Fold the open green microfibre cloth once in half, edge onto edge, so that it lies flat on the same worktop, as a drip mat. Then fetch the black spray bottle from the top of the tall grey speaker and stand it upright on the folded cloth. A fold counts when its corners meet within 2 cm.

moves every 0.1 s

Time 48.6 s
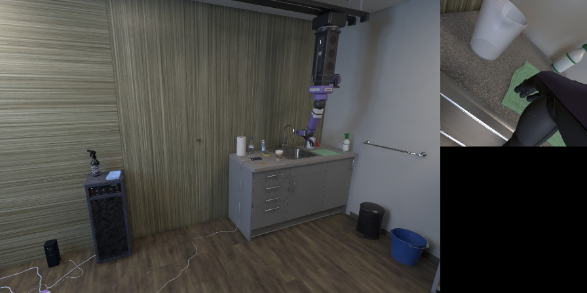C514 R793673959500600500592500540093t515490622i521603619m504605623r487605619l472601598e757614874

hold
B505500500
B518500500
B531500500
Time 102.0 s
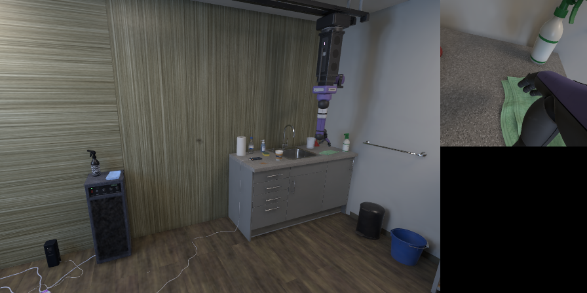C514 R842667956481592535598514516093t515478616i521616612m504617616r487617612l471612590e782619862

R493503500495482494500
R493505498495483493500
R494505499496483493500
R494506498496482493500
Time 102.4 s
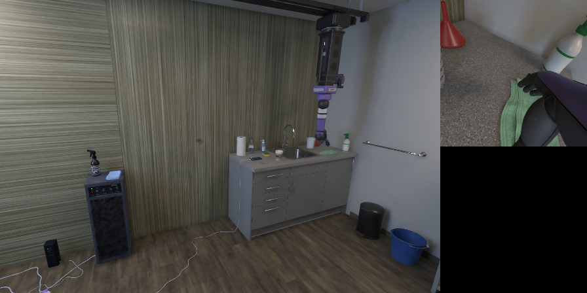C514 R840669955483596524592506540093t515478616i521616612m504617616r487617612l471612590e781620859

R495506498495482494500
R495506499495483494500
R496506499496484494500
R496506498497486495500
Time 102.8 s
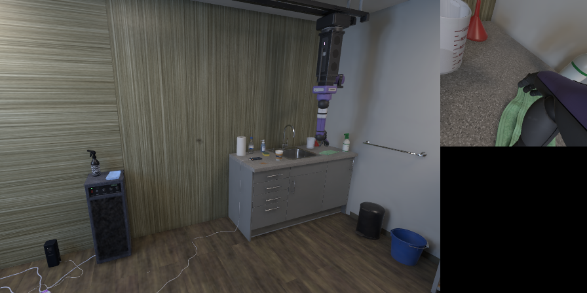C514 R838672954488598514580502561093t515478616i521616612m504617616r487617612l471612590e781620857

R497504498498490496500
R499502499499495498500
R499501500499498499500
hold
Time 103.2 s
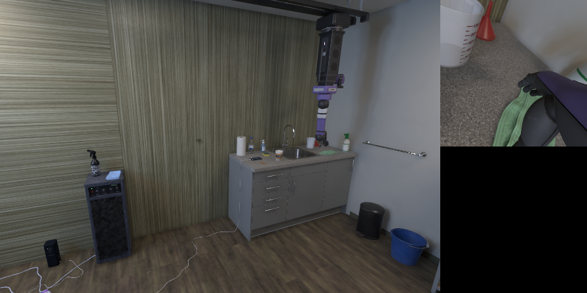C514 R837672954490599511575500566093t515478616i521616612m504617616r487617612l471612590e781620856

R500500500500500500500
hold
R500500500
R500500501t500503501i500493504m500496503r500495503l500496503
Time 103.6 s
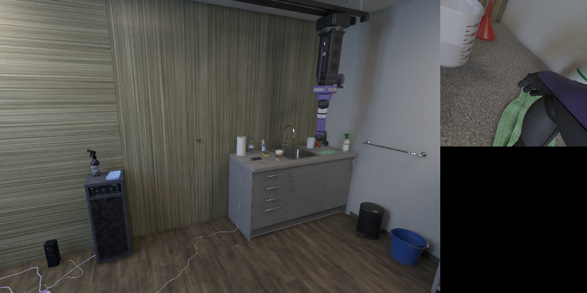C514 R837672954490599511575500566093t515478616i521615612m504617616r487617612l471612591e781620856

R504502501500496500500t500512506i500485508m500488507r500488507l500489508
R508505502499492499500i500486507m500488507r500488507l500489508
R514507503499488499500i500487505m500488504r500488504l501490506
R517509505499485499500i500490503m500488501r500488501l501492505
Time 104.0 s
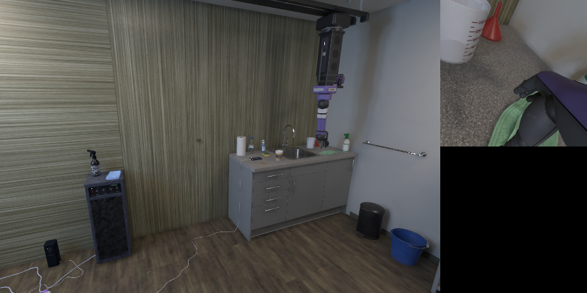C514 R841675955490599508566500575093t515490622i521598621m504602623r488602620l472599600e783620858

R520510505500483500500t500503500i500496501m500490500r500493500l500494503
R519511505501482501500t500508500i500497501m500495500r500496500
R517513503502483503500t500509500m500497500r500497500
R513516502502485505500t500505500
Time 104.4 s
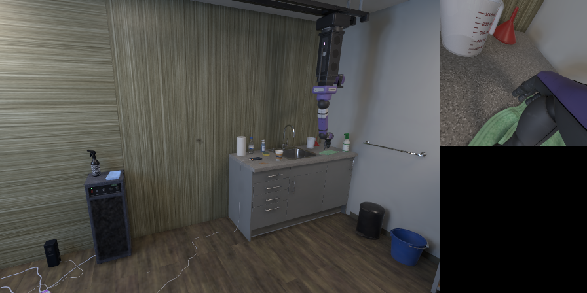C514 R849680957486599506546501589081t515498622i521594622m504595623r488595620l472595602e794617864

R508515501502488506500t500504500m500499500
R504511501502492505500t500503500i500498500m500498500l500499500
R501506500502496503500t500502500i499500500m500499500l500506497
R499502500t500503500i500498500m500499500l501500500
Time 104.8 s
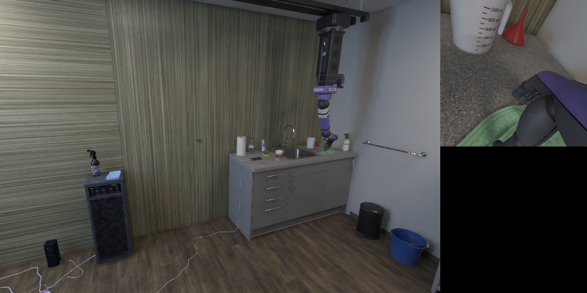C514 R850684957480598507536501593077t515501622i521593622m504593623r488594620l472597601e803613868

Rt499500500i500501500m500501500l501497502
Rl500496502
Rt500499500
R500502500
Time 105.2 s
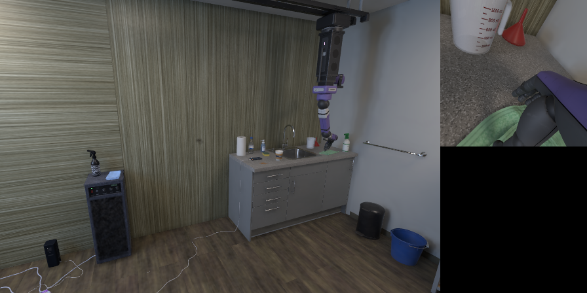C514 R850684957480598507536501593078t515501622i521594622m504594623r488594620l472593603e803613867

R501505501
R502506501
R502505502
R501504501
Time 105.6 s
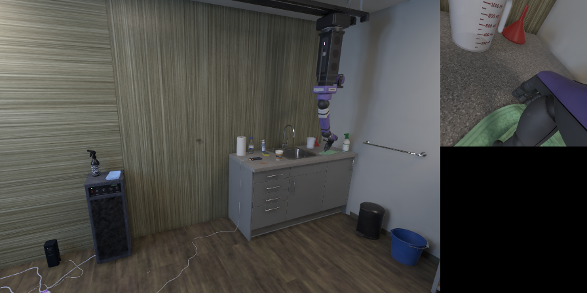C514 R850686957480598507536501593078t515501622i521594622m504594623r488594620l472594603e804613868

R500503501
R500503500
R500503500
R500503499
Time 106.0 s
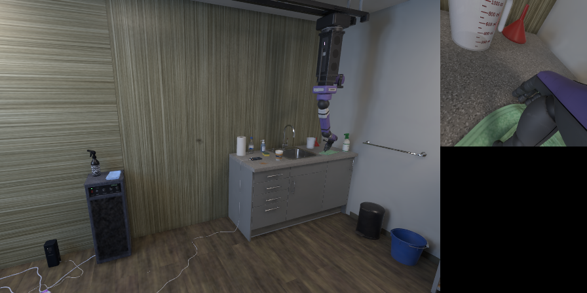C514 R851687958480598507536500593078t515501622i521594622m504594623r488594620l472594603e804613869

R500503499
R500500500
Rr499501500
hold
hold
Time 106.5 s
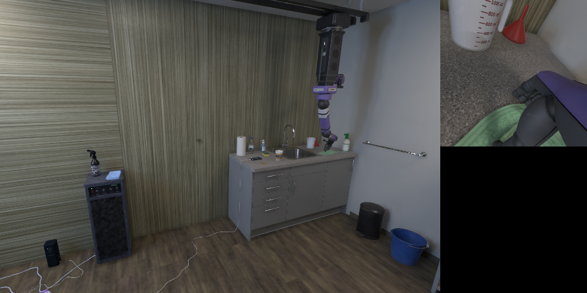C514 R851687958480598507536500593078t515501622i521594622m504594623r488594619l472594603e804613869

hold
hold
R500501499499500501500
R500501499498500501500
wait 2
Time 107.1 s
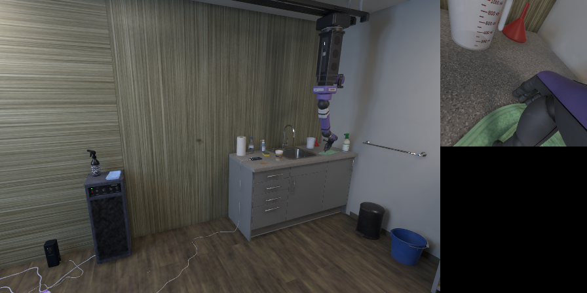C514 R851687957479598506536502593078t515501622i521594622m504594623r488595619l472594603e805612869

hold
hold
R499502499501501501500t500492500i500508498m500509500r499509500l500506497
R498503498502502501500t500489500i500510497m500512500r499511500l500507496
R497503497501503500500l500507496
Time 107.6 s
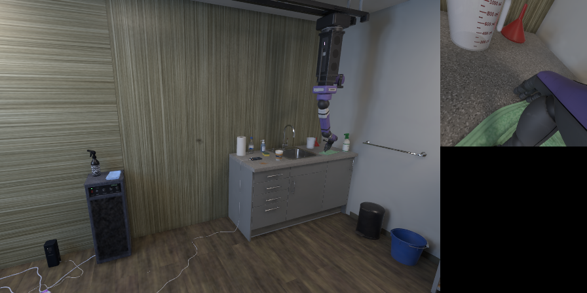C514 R850687957479597508538500593093t515493622i521601620m504603623r488604620l472599600e804613868

R496502497500504500500r499507498
R496502498500504501500t500497499r499505498
R496502497500504501500
R497501498500503500500
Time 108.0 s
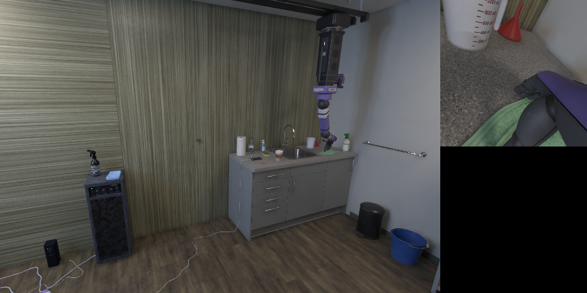C514 R849687956480597510543500590093t515489622i521603619m504606623r487610617l472602598e801615866

R497501498499503500500r500499501
R498501499m500499500r500498501
Rr500497502
Rr500496502
Rr500496502
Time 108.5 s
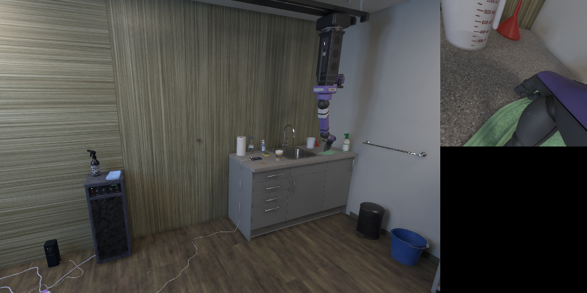C514 R849687956480598510545500589093t515489621i521603619m504606623r487609618l472602598e799615865

Rm500499500
Rr500497501
R499499499t500501500r500497501
R499490499501502500500r500495502
R499479499503504499500
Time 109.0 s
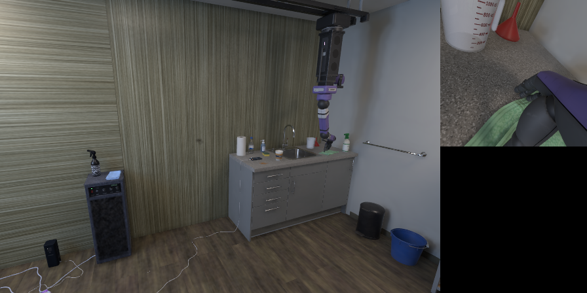C514 R849685956481597511546499589093t515490621i521603619m504605623r487605620l472602598e798616865

R500470498506509500500r500499500
R499467496509513501500r500501499
R499469494510516503500r500502499
R498472494511516504500
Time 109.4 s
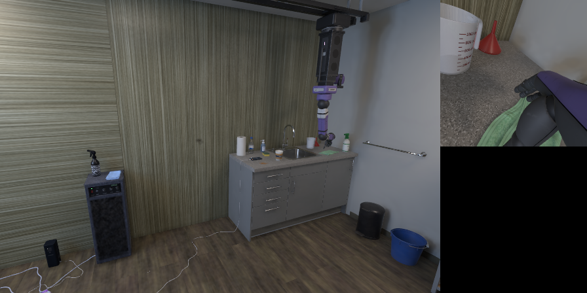C514 R848672954482595526562490578093t515490621i521603619m504605623r487606619l472602598e790619857

R499474493511516505500
R497477491511516505500
R497478491511516506500
R497478492512515506500
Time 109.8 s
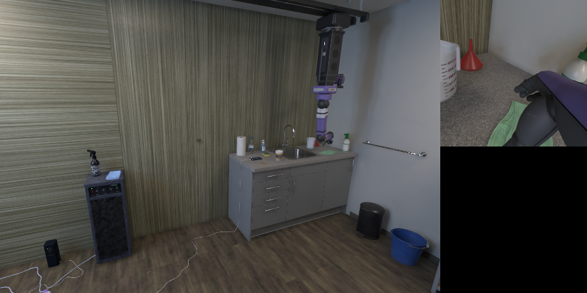C514 R847661952483587545579485559093t515490621i521603619m504605623r487606619l472602598e782621850

R498478492512515506500
R497479491512515506500
R497479491512514507500
R497479491513513507500
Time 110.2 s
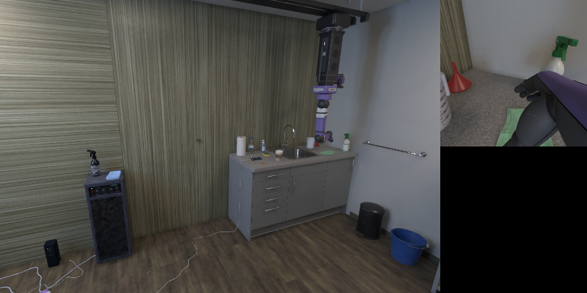C514 R846652949486576563591485539093t515490621i521603619m504605623r487606619l472602598e774622843

R497479492513513508500
R497479492513513508500
R498478492514513508500
R497478491514512508500
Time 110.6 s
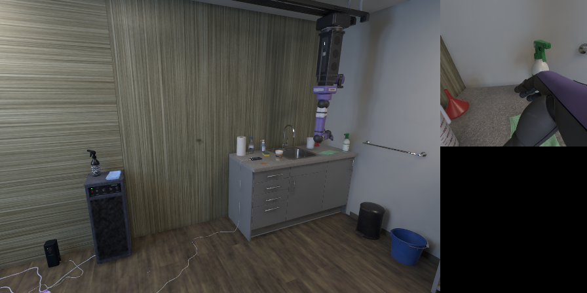C514 R845642946491561579598490519093t515490621i521603619m504605623r487606619l472602598e768621837

R496478491514511508500
R497479492514511507500
R497483494512509506500
R498487496509506505500
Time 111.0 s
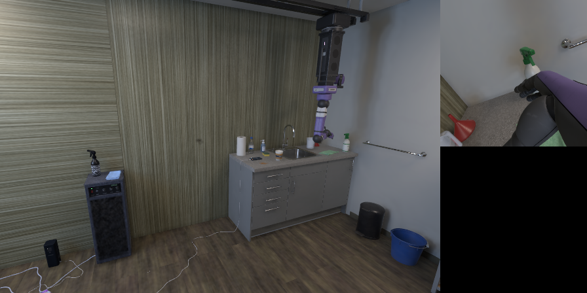C514 R844634943497545589600499504093t515490621i521603619m504605623r487606619l472602598e764620832

R499493498
R500498499501501501500
hold
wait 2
B497500500
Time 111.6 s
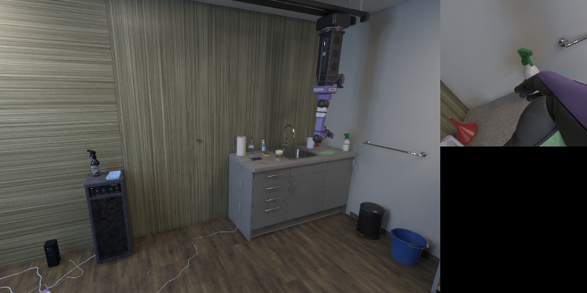C514 R844633942498543590600500502093t515490621i521603619m504605623r487606619l472602598e764620831

B491500500
B484500500
B477500500
B471500500
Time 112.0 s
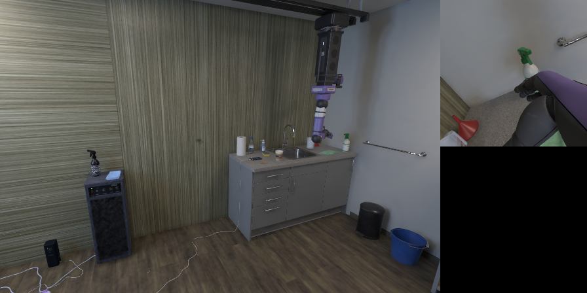C514 R839632940498543590600500502093t515490621i521603619m504605623r487606619l472602598e758620829

B464500500
B458500500
B453500500
B448500500
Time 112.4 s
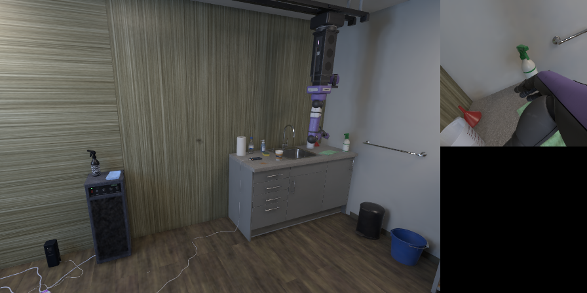C514 R824633934498543590600500502093t515490621i521603619m504605623r487606619l472602598e743620822

B443501500
B439501501
B435500501
B432500500
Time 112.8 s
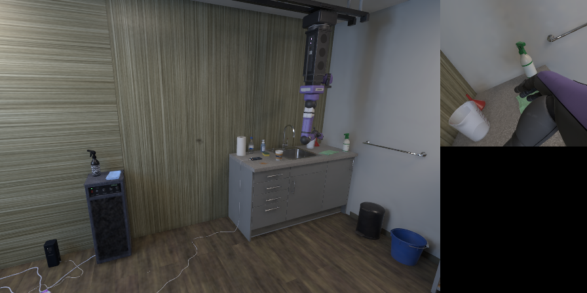C514 R801633924498543590600500502093t515490621i521603619m504605623r487606619l472602598e720620812

B429501500
B426501500
B424500500
B424500500
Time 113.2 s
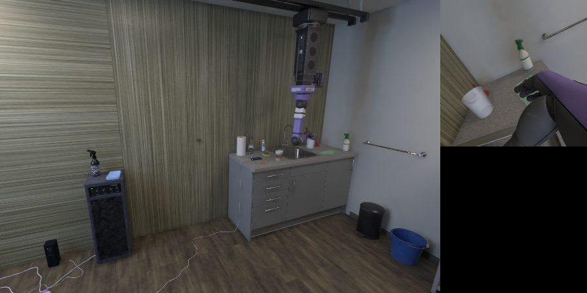C514 R772633912498543590600500502093t515490621i521603619m504605623r487606619l472602598e692620800

B424501501
B424501501
B424500500
B426500500
